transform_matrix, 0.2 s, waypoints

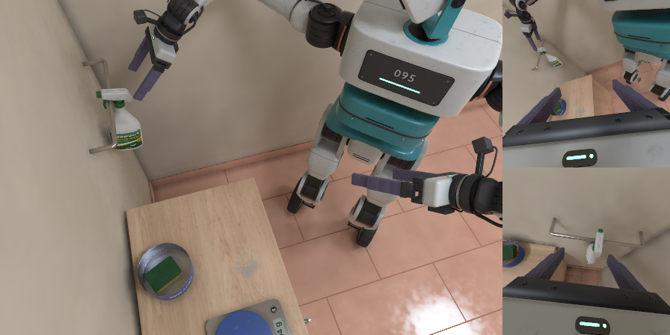R 377 -656 361, 45 -45 -77, -71 -71 0, 106. L 395 39 424, -22 -73 -65, -70 58 -42, 128. Camera 865 -33 1089, -46 -24 -86, -47 88 1
right matrix: 0.543 -0.709 0.450 0.377 -0.544 -0.705 -0.455 -0.656 0.640 0.002 -0.768 0.361; gripper: 0.106
left matrix: -0.683 -0.696 -0.221 0.395 -0.358 0.582 -0.730 0.039 0.637 -0.420 -0.647 0.424; gripper: 0.128

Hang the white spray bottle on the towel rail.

right matrix: 0.543 -0.709 0.450 0.376 -0.544 -0.705 -0.455 -0.618 0.640 0.002 -0.768 0.372; gripper: 0.110
left matrix: -0.683 -0.697 -0.220 0.396 -0.358 0.582 -0.730 0.039 0.637 -0.420 -0.647 0.424
